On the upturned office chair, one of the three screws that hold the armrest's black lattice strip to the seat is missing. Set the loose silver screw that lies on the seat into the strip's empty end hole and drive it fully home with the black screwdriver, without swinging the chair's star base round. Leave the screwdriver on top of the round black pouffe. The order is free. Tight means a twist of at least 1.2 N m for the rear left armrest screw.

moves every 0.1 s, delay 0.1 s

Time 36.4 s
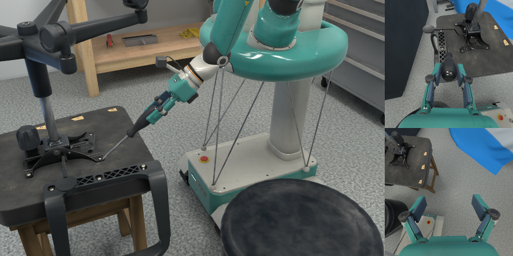C532 R433595629445575464444499583096e511499670 L475631477428567482478502597034e546526492

L498476494501503481500
L496478495501502481500
L495480495502502481500
L493483494504501481500
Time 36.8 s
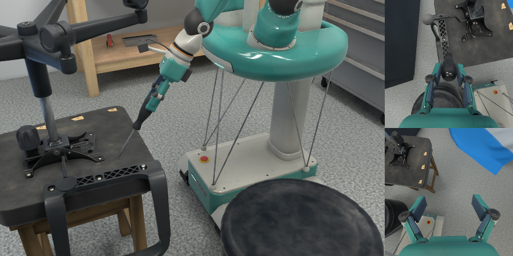C532 R433595629445575464444499583096e511499670 L474621475453587487484506599034e546516501

L491490494505499480500
L489495494505498480500
L488500494505497482500
L488504494505497484500
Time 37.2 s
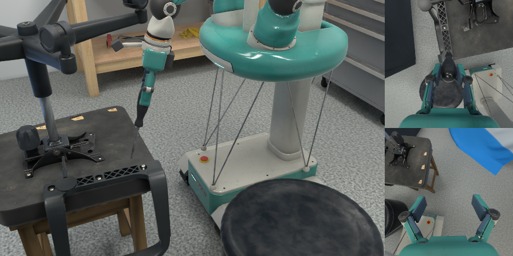C532 R433595629445575464444499583096e511499670 L471617472477597493485503599034e538520502

L489506494504496486500
L491505495503496489500
L495502497502498494500
L499500499
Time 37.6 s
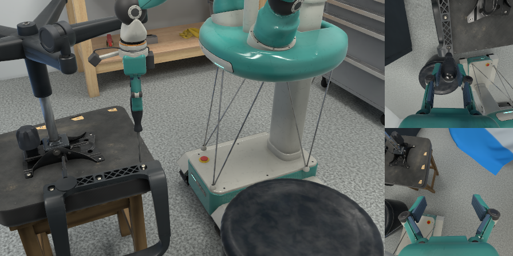C532 R432595629445575464444499583096e511499670 L465620470500600500479500598034e524534500

hold
hold
hold
L503498501
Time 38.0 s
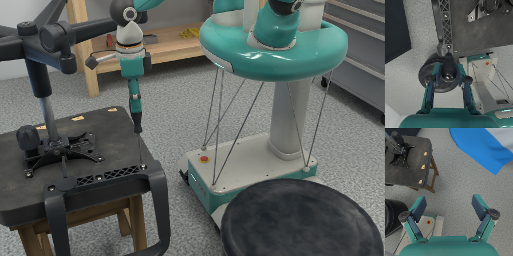C532 R432595629445575464444499583096e511499670 L465620470500600500480500598034e524534500

L505498502
L504498501
hold
hold
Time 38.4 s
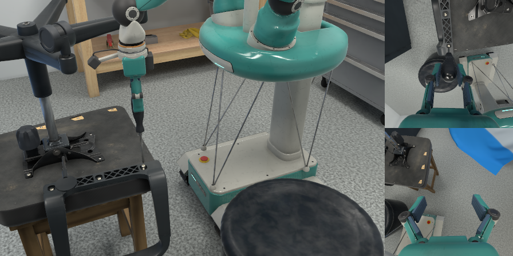C532 R432595629445575464444499583096e511499670 L466620470500600500480500598034e525533500

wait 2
L500500500
L499502500
L499503500
L500503500
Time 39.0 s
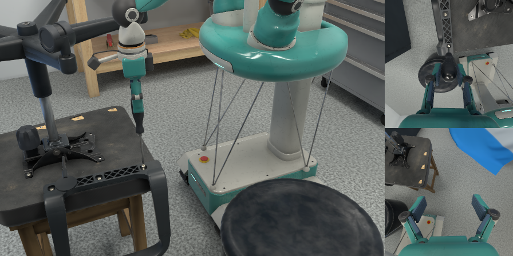C532 R432595629445575464444499583096e511499670 L466621470500600500480500598034e524534500

L501503500
L501503501500500500504
hold
L500502501
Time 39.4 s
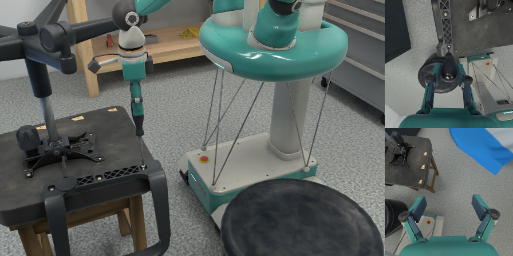C532 R433595629445575464444499583096e511499670 L466623470500600500480500598034e524534500

L500506500
L501511500
L502518500
L502526501
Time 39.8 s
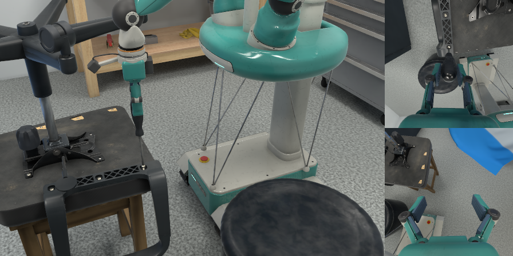C532 R433595629445575463444499583096e511499670 L466623470499600499479500598035e524535499

L501530501
L501532501
L502531501501500499506
L502525500500500499504
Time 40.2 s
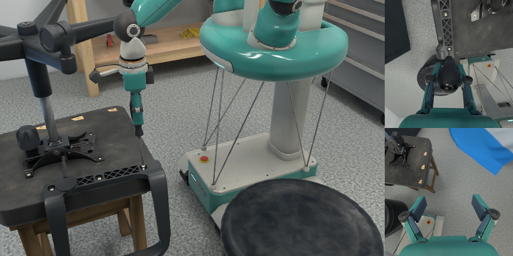C532 R433595629445575463444499583096e511499670 L466632470499600500479500598033e522540498

L502519500500500499506
L501510500499500500490
L501507500500500500490
L501507500500500500469
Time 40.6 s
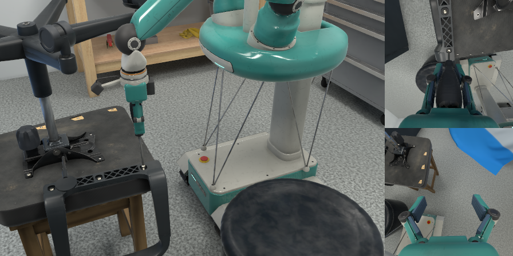C532 R433595629445575463444499583096e511499670 L466637470500600500479500598030e521542497

hold
hold
hold
hold
hold
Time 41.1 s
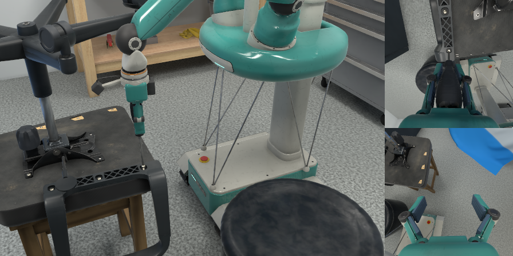C532 R433595629445575463444499583096e511499670 L466637470499600500479500598029e521541497

L501504500
L501502500500504499500
L501501500500523499500
L501501501500544499500
L501501500499554500500
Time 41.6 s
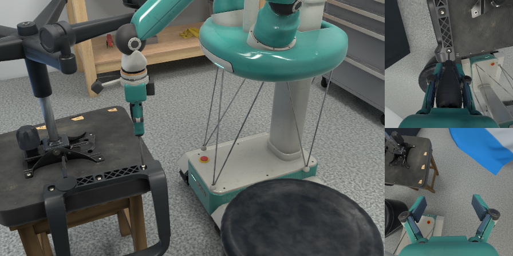C532 R433595629445575464444499583096e511499670 L466637470500600500502500600029e521541497

L501501500500556499500
L501501500500556499500
L501501500499556499500
L501501500499556500500
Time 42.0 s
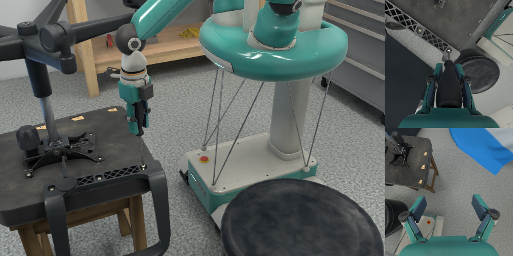C532 R433595629445575464444499583096e511499670 L466637470500600501575500566029e521541497

L501501500499557500500
L501501499499557499500
L500501499499556499500
L500501500500556499500
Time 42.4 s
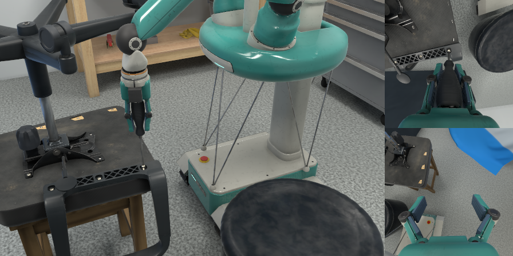C532 R433595629445575464444499583096e511499670 L466637470500600500599500487029e521541497

L501501500500556500500
L501501500499556500500
L500501500499556500500
L500501500500556500500
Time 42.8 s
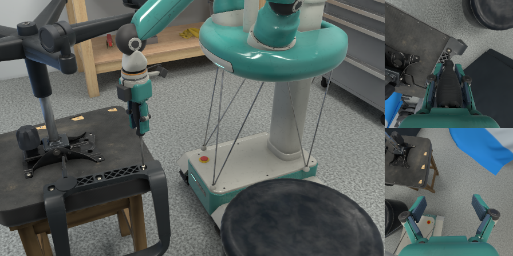C532 R433595629445575464444499583096e511499670 L466637470500600500557500418029e521541497

L500501500500556500500
L500501500499556500500
L500501500499556500500
L500501500500556500500
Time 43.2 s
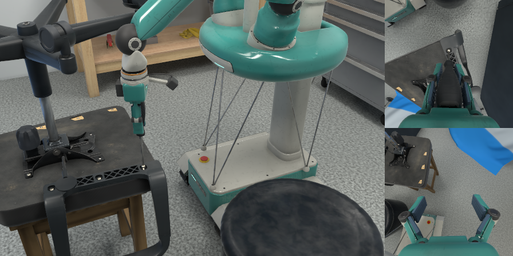C532 R433595629445575464444499583096e511499670 L466637470500600500488500401029e521541497

L501501500500556500500
L501501500499556500500
L501501500499556500500
L500501500500556499500
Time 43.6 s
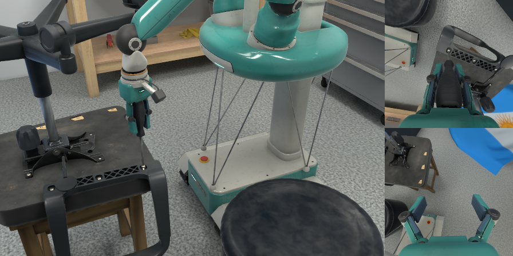C532 R433595629445575464444499583096e511499670 L466637470499600500413500451029e521541497

L500501500500556499500
L501501500499556500500
L501501500499556500500
L501501500500556500500
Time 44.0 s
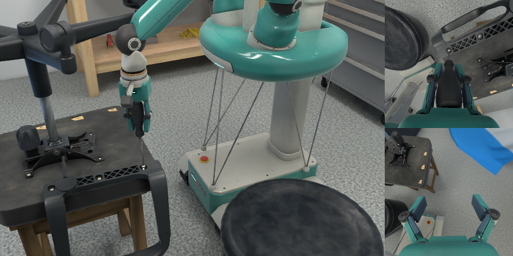C532 R433595629445575464444499583096e511499670 L466637470500600500402500522029e521541497

L500501500500552499500
L501497500500533500500
L501494500500509500500
L501493500500479500500
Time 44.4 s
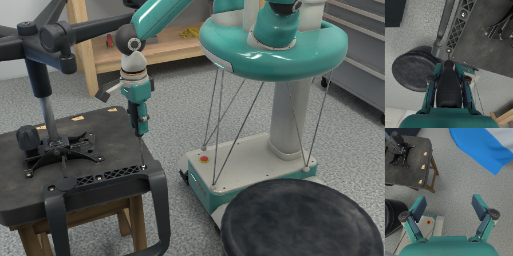C532 R432595629445575464444499583096e511499670 L466637469500600500440499580029e522541497

L500495501499456500500
L500497501500447500500
L500498500500445500500
L500499500500444500500
